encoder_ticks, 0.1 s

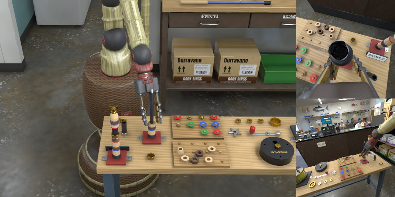R joints 1 -8 37 104 1 20 -2, 601 -4 107, 45 0 -89, 0 -100 0, 44. Torso joints 52. Base. Camera 1798 -462 1153, -76 28 -59, 34 94 0
2056,1956,2471,3234,2060,2274,2030,44,52,0,0,2048

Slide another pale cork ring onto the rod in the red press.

2056,1947,2472,3243,2061,2272,2029,44,52,0,0,2048
